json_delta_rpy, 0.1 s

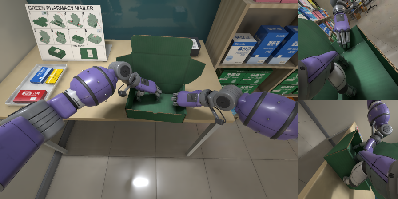R 491 -153 31, 49 -2 -87, 12 99 5, 20, tips 16 33 123, 20 68 125, 4 67 124, -13 65 121. L 527 3 17, 7 0 -100, -11 99 -1, 70, tips 14 -4 124, 20 -90 125, 4 -88 125, -13 -88 122. Base. Head 0 54. Camera 140 1 545, 59 0 -81, 0 -100 0

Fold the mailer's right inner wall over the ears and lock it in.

{"right": {"rotation": {"roll": -2.7, "pitch": 2.0, "yaw": -1.5}, "grip": 0.05, "thumb": {"thumb_x": 0.4, "thumb_y": 2.4, "thumb_z": -0.9}, "index": {"index_x": 0.1, "index_y": -1.3, "index_z": 0.1}}, "left": {"grip": 0.70}}
